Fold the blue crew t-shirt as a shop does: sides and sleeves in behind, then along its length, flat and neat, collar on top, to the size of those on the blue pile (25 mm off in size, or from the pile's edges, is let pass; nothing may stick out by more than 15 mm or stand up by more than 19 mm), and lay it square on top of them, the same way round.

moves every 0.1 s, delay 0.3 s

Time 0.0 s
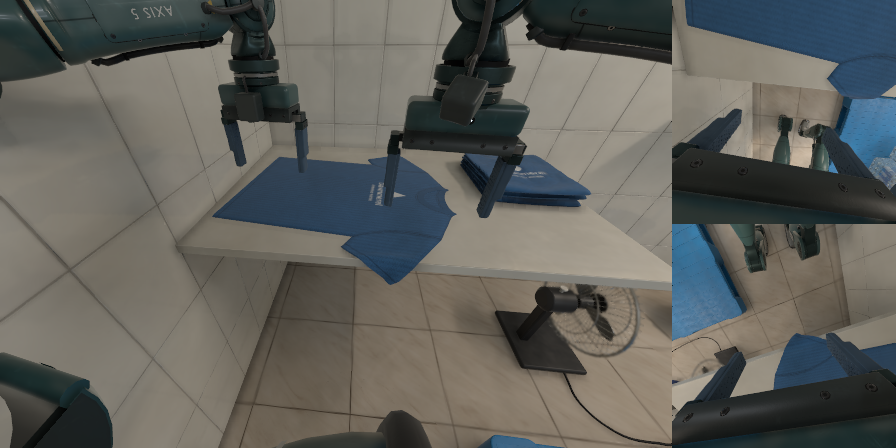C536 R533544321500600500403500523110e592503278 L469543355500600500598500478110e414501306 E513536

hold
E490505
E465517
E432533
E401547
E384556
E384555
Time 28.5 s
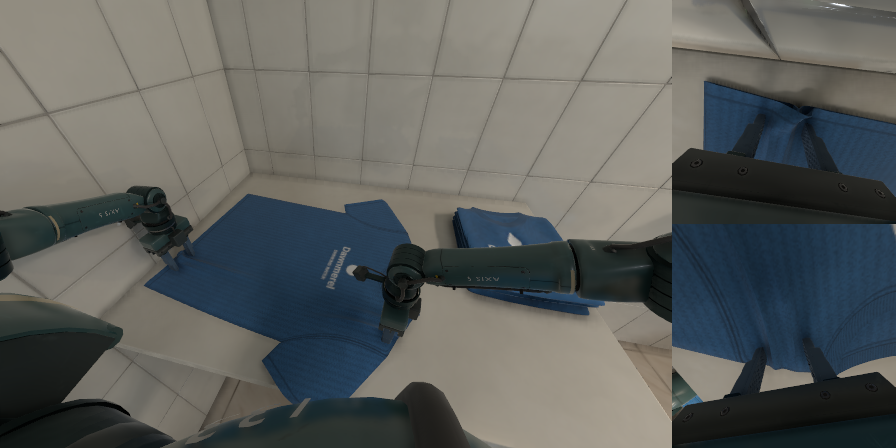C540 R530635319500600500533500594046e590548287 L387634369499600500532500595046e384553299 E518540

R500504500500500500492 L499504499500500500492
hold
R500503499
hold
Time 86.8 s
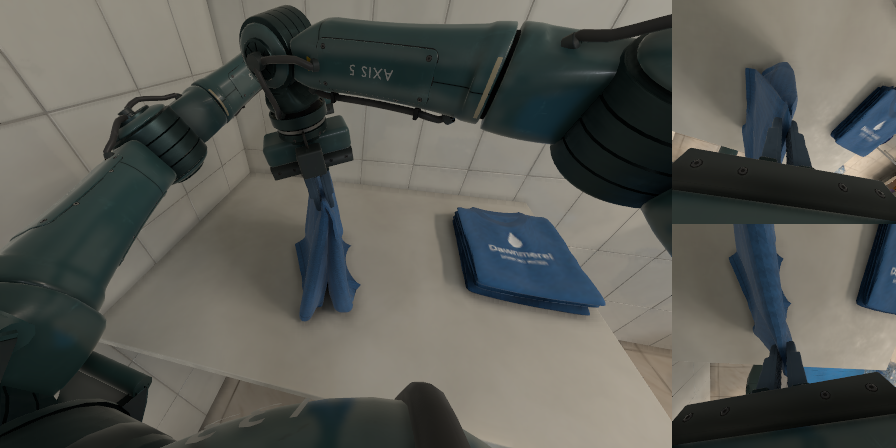C540 R496556334521597511596478517008e547510288 L487556387522597495596479517008e440531329 E518540

R506492501500498496500 L503492501500498496500
hold
R500500500
hold
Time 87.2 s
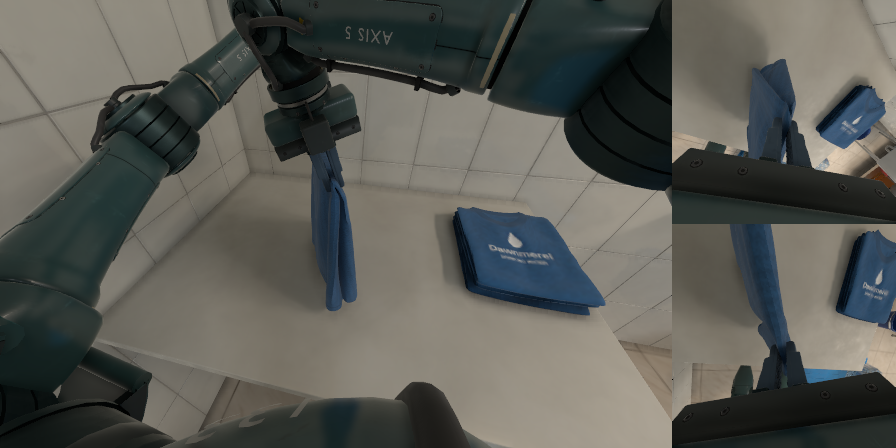C540 R500549335528595514593469521008e547506287 L489549387531595498593471522008e439529329 E518540

hold
hold
hold
hold
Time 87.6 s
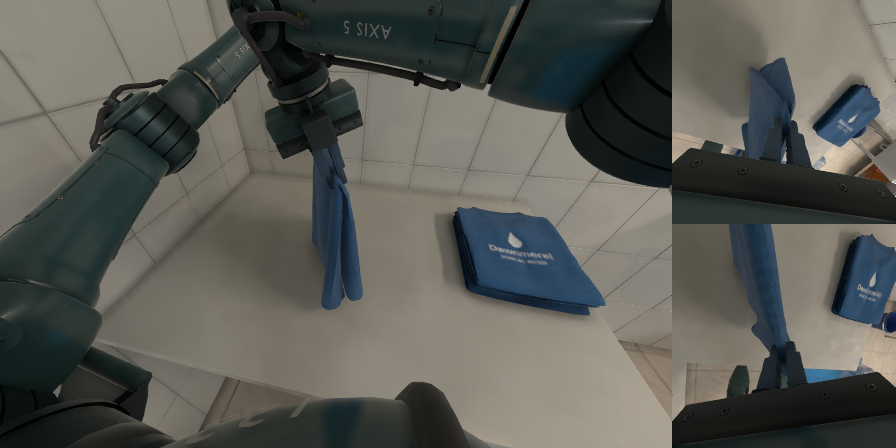C540 R500549335529595514592469521008e546506287 L489549387531595498593470522008e440529329 E518540

hold
hold
hold
hold
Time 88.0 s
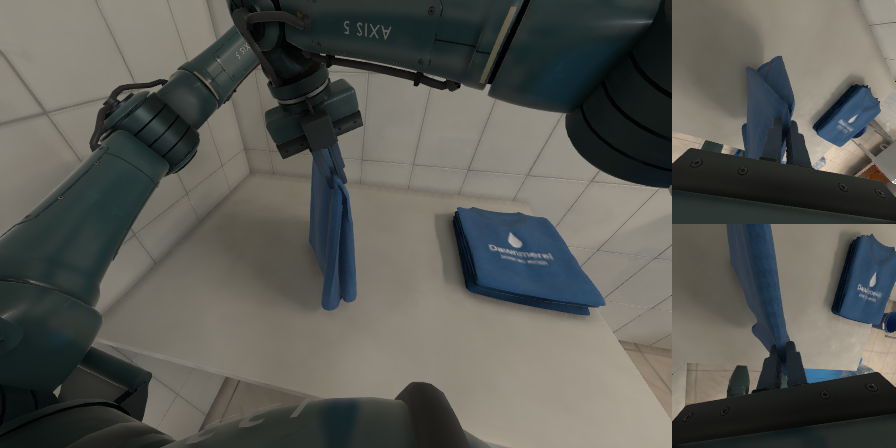C540 R500549335529595514593469521008e546506287 L489549387531595498593470522008e440529329 E518540

hold
hold
R506495500502498499500e504491496 L501495499501498497500
R511490501502496497500e507484492 L502490499502496495500
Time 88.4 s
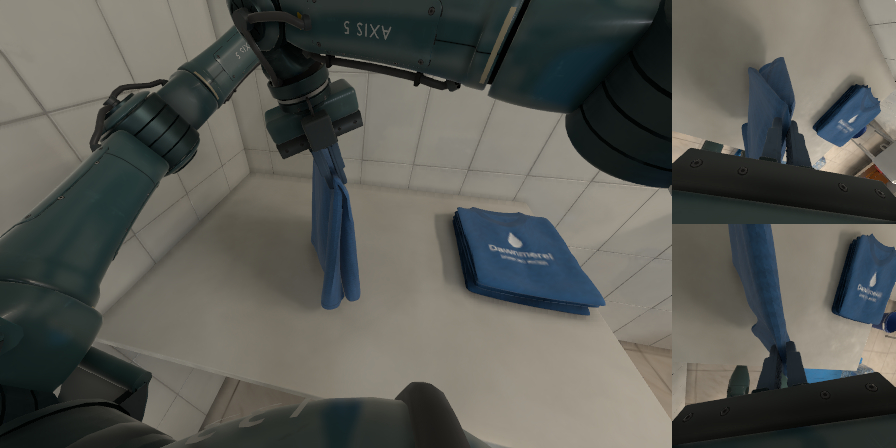C540 R500549335529595514593469521008e546506287 L489549387531595498593470522008e440529329 E518540

R513489501502495495500e506487493 L503490499502495494500
R513491502502495495500 L504492500502495494500
R515494503502495494500 L505494500501495494500
R516493503502494494500 L506493500501495494500
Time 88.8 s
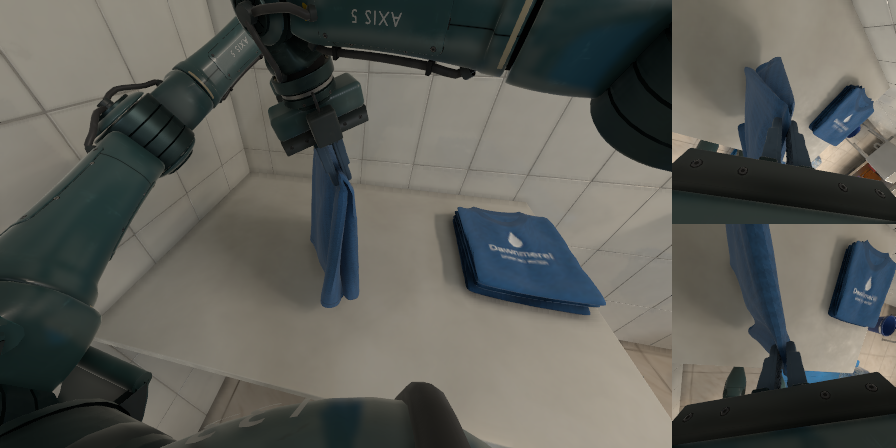C540 R503546336531594517591466524008e549502284 L490546387535594501591466524008e436529329 E518540

R516493503502494494500 L506493500502495495500
R516493504502494495500 L506493500502494495500
R517494505502494495500 L506494500502493494500
R518494504502493494500 L507494499502493494500
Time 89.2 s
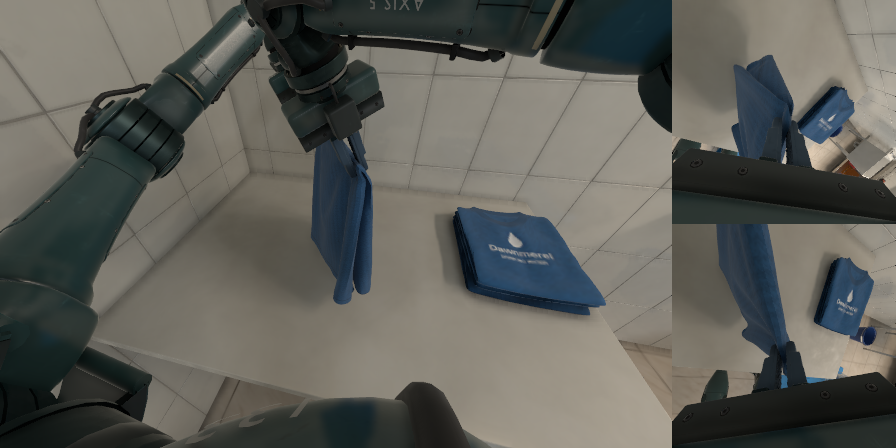C540 R510543337537590523585457530008e553499283 L492543387543590506585457530008e433531328 E518540

R519494504502493494500 L507494499502493494500
R520494505502493495500 L508494498503493495500
R521495506503493495500 L508495498503493495500
R522495506503492495500 L508495499502492494500
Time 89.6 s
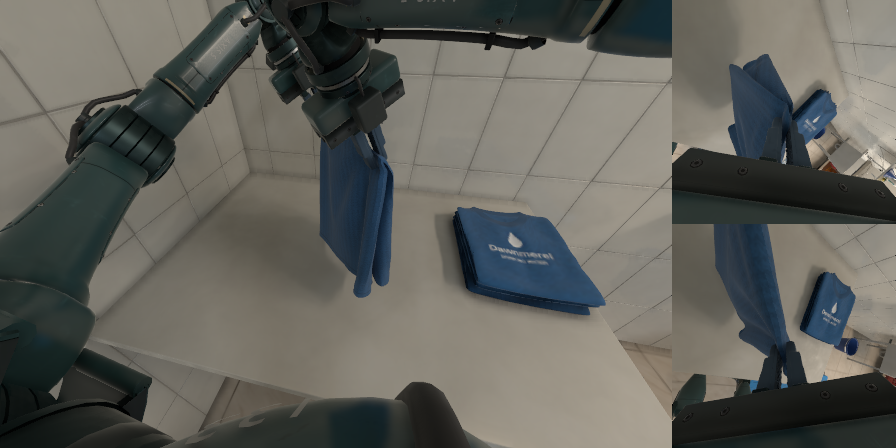C540 R518541339542586530578449537008e558497281 L495541387550586513578449537008e429533328 E518540

R522495506503492494500 L509495498503492494500
R523495506503492494500 L510495497503492495500
R523496507504491495500 L510496497503491495500e497508500
R524496507504491495500 L511496497504491495500
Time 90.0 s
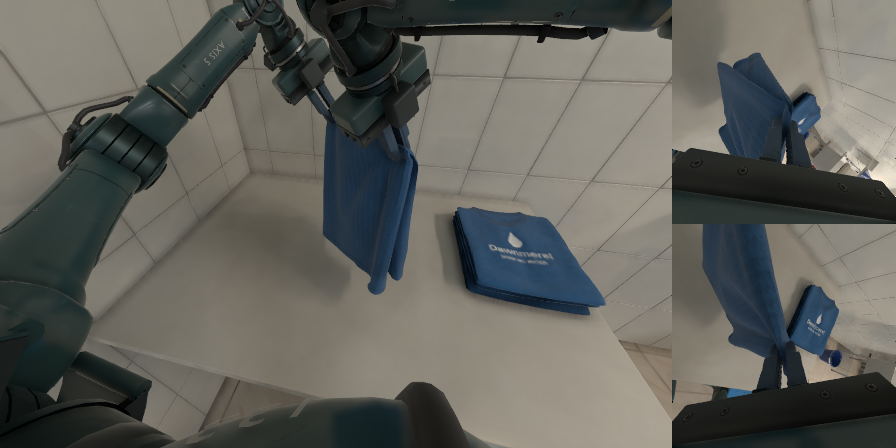C540 R527539341544581538569442543008e566495279 L498539386554581523569442544008e426536327 E518540

R525496508504491495500 L511496497504491495500
R525496508504490495500 L511496496504491495500
R525497509504490496500 L512497496504490495500
R526497509504490496500 L513497496504490496500
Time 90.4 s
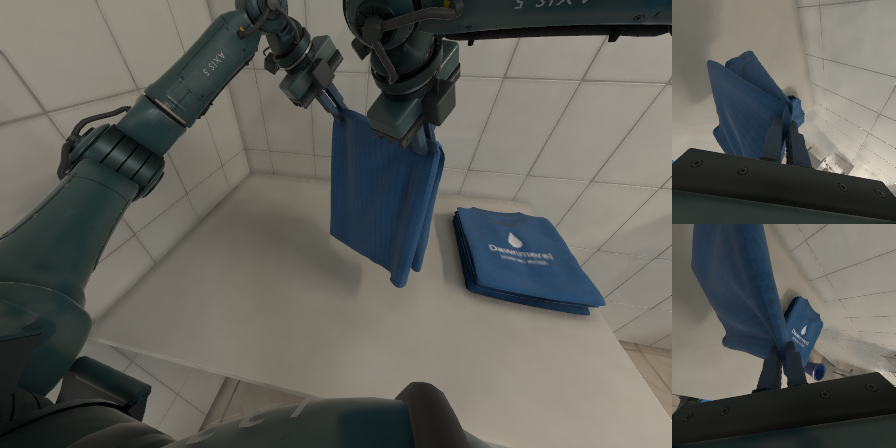C540 R538537344545575549558434548008e576494276 L503537385556575535558434548008e424539327 E518540

R527497510504490495500e529508490 L514497495504490496500
R527497510505489496500 L515497494505490496500
R527497511505489496500 L515498494505489496500
R527497511505489496500 L515498494505488496500
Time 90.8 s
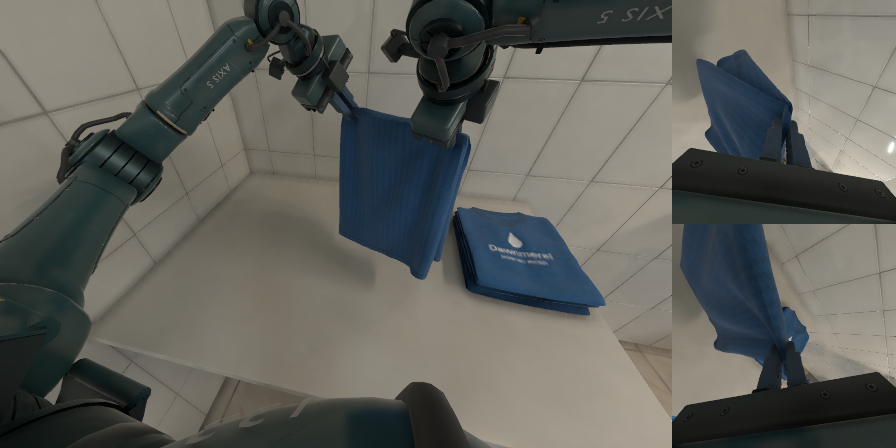C540 R549536348541569560546428552008e588496271 L508536383555569547546428552008e424539327 E518540

R527498512506489496500 L516499494505488497500
R528499512506488497500 L517499493506489497500
R528499513506488497500 L518499493506488497500
R528498513506488497500 L519498492506488497500
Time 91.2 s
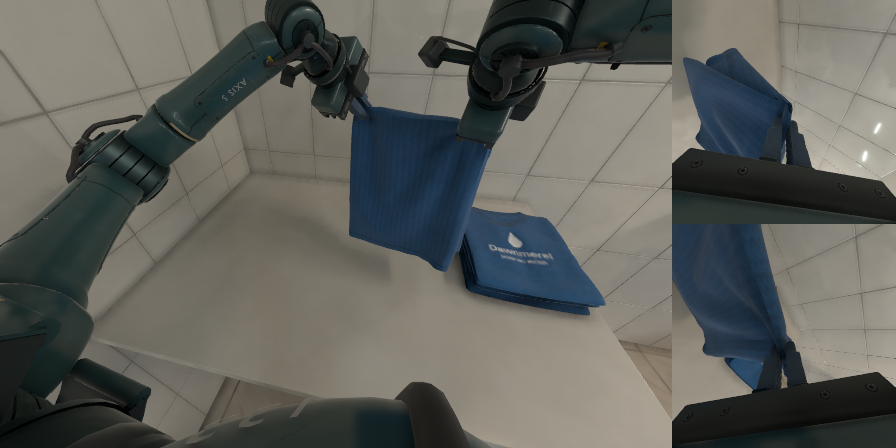C540 R561535353534562571532422553008e601500265 L515535381549562562532421553008e428539328 E518540

R528499514506488497500 L520499492506487498500
R527499513506488498500 L519499492506488498500
R517500508504493499500 L512499495504493498500
L503500498
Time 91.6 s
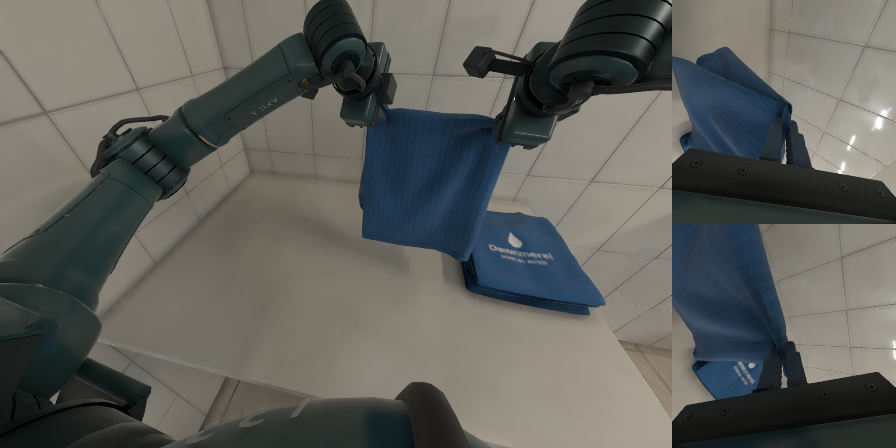C540 R573534359523554581519416550008e612507258 L523534378539554575519416550008e437538329 E518540

hold
hold
hold
hold
